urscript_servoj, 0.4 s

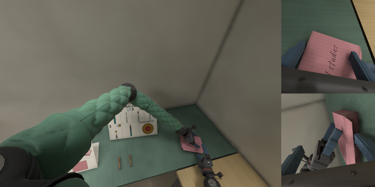R joints -11 43 -34 108 -76 -30 19, 608 -280 77, 98 17 -14, -13 -3 -99, 106. L joints 72 6 -126 78 -8 -3 -89, 704 -262 45, 15 -75 -64, -97 -24 6, 92. Torso joints 920. Base. Camera 142 23 910, 73 26 -64, 33 -94 0
servoj([-0.1860, 0.7491, -0.6018, 1.8872, -1.3244, -0.5252, 0.3400]) # right
rq_move(9) # right
servoj([1.2649, 0.1061, -2.1976, 1.3604, -0.1326, -0.0503, -1.5551]) # left
rq_move(41) # left
set_torso([0.920])
set_base([0.000, 0.000, 0.0000])

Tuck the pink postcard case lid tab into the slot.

servoj([-0.1888, 0.7478, -0.5976, 1.8909, -1.3457, -0.5283, 0.3557]) # right
servoj([1.2640, 0.1040, -2.2017, 1.3572, -0.1337, -0.0537, -1.5563]) # left
set_base([0.000, 0.000, -0.0002])
